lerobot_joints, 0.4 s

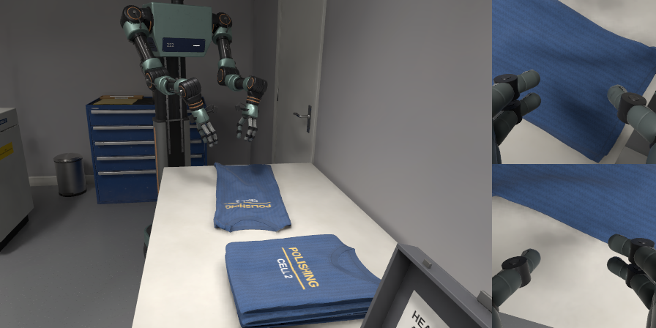R joints 29 -9 64 10 -88 4, 581 -86 189, 5 31 -95, 100 -1 5, 62, tips 0 -40 146, 12 39 146, -12 39 146. L joints 29 -9 63 10 -89 4, 580 86 189, 5 -31 -95, -100 0 -5, 62, tips 0 40 145, 12 -39 146, -12 -39 146. Torso joints 938. Base. Camera 1905 -718 559, -81 50 -31, 52 85 2
{"right_j1.pos": 28.9, "right_j2.pos": -9.1, "right_j3.pos": 64.0, "right_j4.pos": 10.0, "right_j5.pos": -88.4, "right_j6.pos": 4.2, "right_grip.pos": 49, "right_thumb_x.pos": 0.0, "right_thumb_y.pos": -40.1, "right_thumb_z.pos": 145.7, "right_index_x.pos": 11.5, "right_index_y.pos": 38.7, "right_index_z.pos": 146.4, "right_middle_x.pos": -11.5, "right_middle_y.pos": 39.0, "right_middle_z.pos": 146.4, "left_j1.pos": 29.2, "left_j2.pos": -9.3, "left_j3.pos": 63.5, "left_j4.pos": 9.9, "left_j5.pos": -88.7, "left_j6.pos": 3.9, "left_grip.pos": 49, "left_thumb_x.pos": 0.0, "left_thumb_y.pos": 39.9, "left_thumb_z.pos": 145.3, "left_index_x.pos": 11.5, "left_index_y.pos": -38.6, "left_index_z.pos": 146.4, "left_middle_x.pos": -11.5, "left_middle_y.pos": -38.9, "left_middle_z.pos": 146.2, "t1.pos": 938.3, "forward.pos": 0.0, "left.pos": 0.0, "turn_left.pos": 0.0}

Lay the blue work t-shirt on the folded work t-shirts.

{"right_j1.pos": 28.8, "right_j2.pos": -9.1, "right_j3.pos": 64.0, "right_j4.pos": 10.0, "right_j5.pos": -88.4, "right_j6.pos": 4.2, "right_grip.pos": 49, "right_thumb_x.pos": 0.0, "right_thumb_y.pos": -40.6, "right_thumb_z.pos": 144.9, "right_index_x.pos": 11.5, "right_index_y.pos": 39.1, "right_index_z.pos": 146.4, "right_middle_x.pos": -11.5, "right_middle_y.pos": 39.3, "right_middle_z.pos": 146.4, "left_j1.pos": 29.2, "left_j2.pos": -9.4, "left_j3.pos": 63.5, "left_j4.pos": 9.8, "left_j5.pos": -88.7, "left_j6.pos": 3.9, "left_grip.pos": 49, "left_thumb_x.pos": 0.0, "left_thumb_y.pos": 40.1, "left_thumb_z.pos": 145.3, "left_index_x.pos": 11.5, "left_index_y.pos": -39.4, "left_index_z.pos": 146.4, "left_middle_x.pos": -11.5, "left_middle_y.pos": -39.3, "left_middle_z.pos": 146.2, "t1.pos": 938.3, "forward.pos": 58.6, "left.pos": 104.1, "turn_left.pos": -8.7}
